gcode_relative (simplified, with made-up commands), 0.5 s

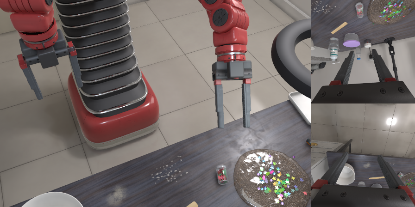R 667 -252 248, 0 0 -100, 0 100 0, 80. L 883 84 198, 73 -28 -62, 36 93 0, 47. Camera 1181 -240 750, -59 26 -77, 40 91 0

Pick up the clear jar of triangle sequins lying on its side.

T1 G91 G1 X0.0 Y0.1 Z0.0
T2 G91 G1 X1.4 Y-0.7 Z0.0 A-0.1 B-0.1 C0.0 S47.0
